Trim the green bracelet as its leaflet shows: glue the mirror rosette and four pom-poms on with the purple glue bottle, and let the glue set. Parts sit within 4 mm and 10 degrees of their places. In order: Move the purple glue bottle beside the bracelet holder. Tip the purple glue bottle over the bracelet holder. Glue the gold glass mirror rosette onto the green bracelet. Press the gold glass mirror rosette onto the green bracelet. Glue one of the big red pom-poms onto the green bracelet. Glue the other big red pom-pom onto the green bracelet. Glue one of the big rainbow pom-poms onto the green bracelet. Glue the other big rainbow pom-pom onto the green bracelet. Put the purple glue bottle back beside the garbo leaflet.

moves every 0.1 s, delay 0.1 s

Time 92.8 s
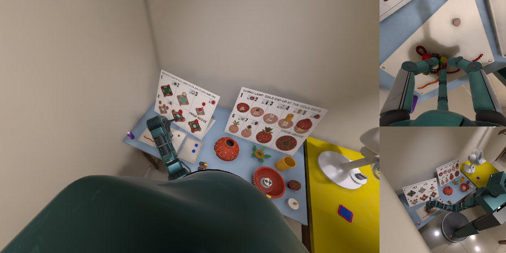C557 R460672347497600501498501400029t500477653i519511653m480511653e489640275

R482482502501518519500
R480484503501521522500
R479485503501522524500
R480485504500521524500
R481486504499521524500
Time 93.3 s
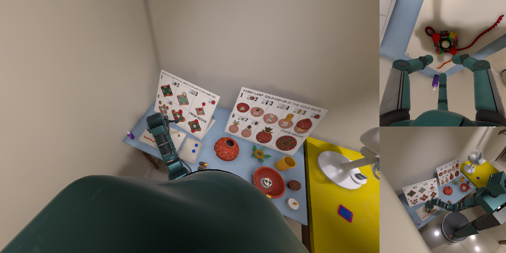C557 R451663349466594509468497405046t500468652i527515653m473515653e490641275

R482488503497522524500
R483490502496521525500
R484493501495521525500
R485495500494521524500
R485497498493520524500
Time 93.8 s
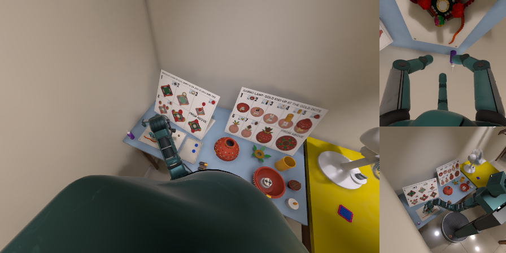C557 R440656350433570526439468427046t500468652i527515653m473515653e492643270

R487500497491520524500
R488502496490520524500
R488504496489519524500
R488505494488519523500
R489505494487519523500
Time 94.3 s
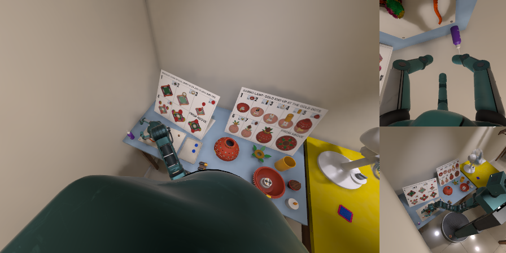C557 R432656349421543543440431459046t500468652i527515653m473515653e495645262

R490506493486519523500
R490506493486519523500
R491505493485518522500
R491505492485518522500
R491503493484518522500
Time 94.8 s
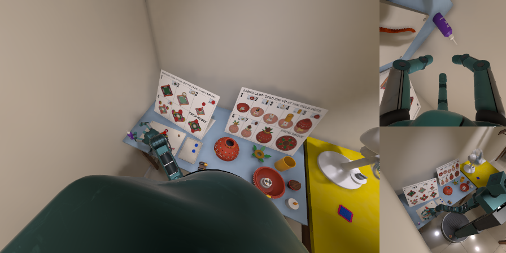C557 R427658346424526560463407494046t500468652i527515653m473515653e497647257

R491503493484517522500
R492502494483517522500
R492501495483517522500
R492500495483517521500
R493500495482517521500
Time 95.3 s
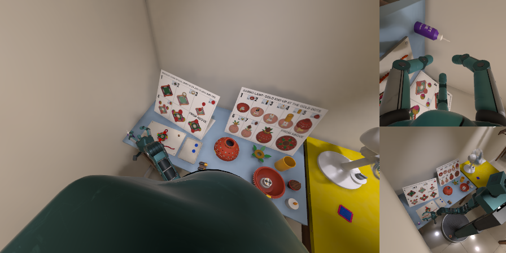C557 R423659343440518578511405530046t500468652i527515653m473515653e498647252

R493500495481516521500
R493500496481516521500
R493500497481516520500
R494500498481516521500
R494499498480515521500
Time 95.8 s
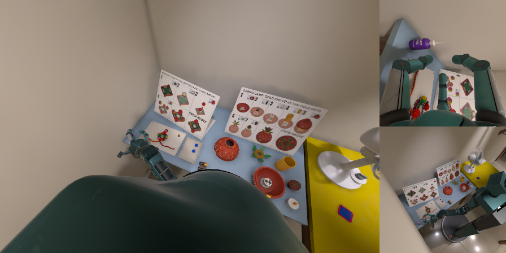C557 R420660341455526586551428548046t500468652i527515653m473515653e497647252

R494500498480515520500
R494500498480515520500
R494501498479515520500
R495501498479514520500
R494502498479514520500
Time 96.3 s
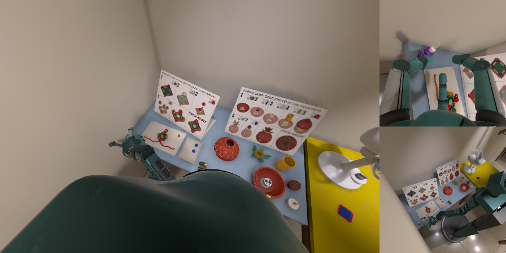C557 R417660340468545583586478546046t500468652i527515653m473515653e495647254

R494501499479514520500
R493500499478513519500
R493500498479512519500
R493500498481511518500
R494499498485508513500
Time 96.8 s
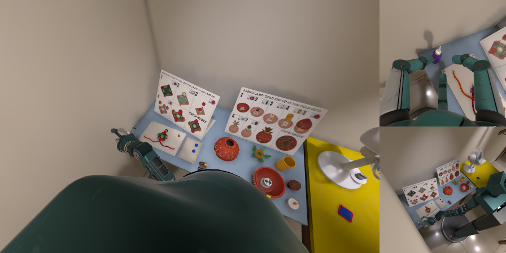C557 R413661339467562571594520526046t500468652i527515653m473515653e493646256

R496499499491505508500
R498500499496502504500
hold
hold
R499505503
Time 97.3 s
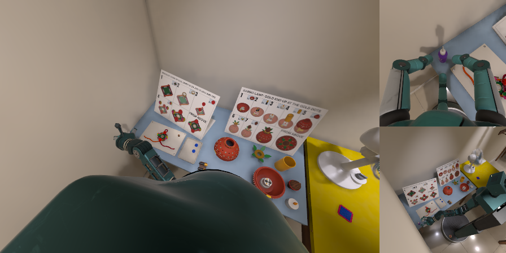C557 R411661338464568564592537514046t500468652i527515653m473515653e492646257

R497511506
R494518511
R492523514
R492523514
R493520512
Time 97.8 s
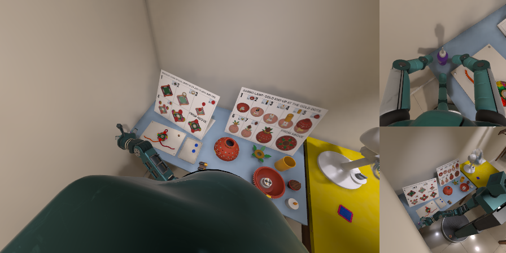C557 R409668342464568564592536514046t500468652i527515653m473515653e490645260

R496513508
R498507504
hold
hold
hold
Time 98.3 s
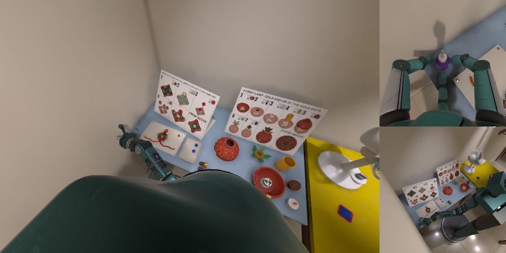C557 R407675346464568564592536514046t500468652i527515653m473515653e488644263

Rt500505500i495497500m505497500
Rt500510500
Rt500505500i495497500m505497500
Rt500505500i495497500m505497500
Rt500503499i495497498m505497498
Ri495497498m505497498
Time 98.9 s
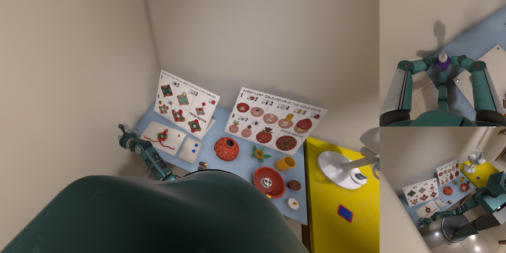C557 R407675346464568564592536514033t500476653i522513653m479512653e488644263

Rt500504499i494497498m505497498
Rm503498499
Rm502499499
hold
hold
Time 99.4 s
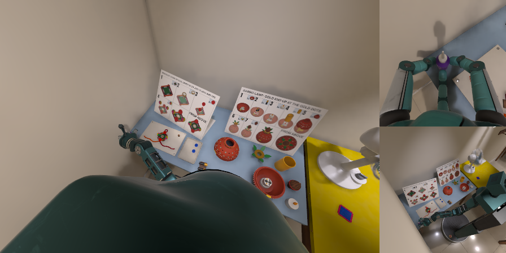C557 R407675346464568564592536514027t500477653i520512653m484509651e488644263

R500496500
R501491499
R502480498
R505473497
R514471499498501501500
R526476502496501502500
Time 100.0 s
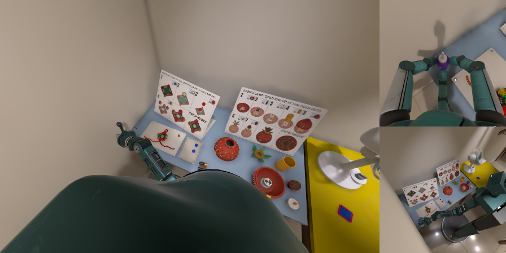C557 R408667345463568564592536514027t500477653i520512653m484509651e489644262

R539484506495502502500
R549490509494503503500
R554492508493503504500
R556492506494503504500
R557492503496503503500
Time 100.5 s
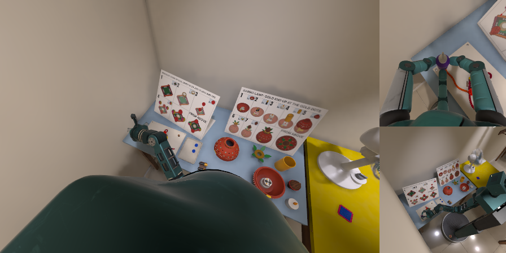C557 R432658348462572558590543506027t500477653i520512653m484509651e498646259

R556491502497503503500
R556491501498503503500
R556491500500503503500
R556490499501504502500
R555489498501505502500
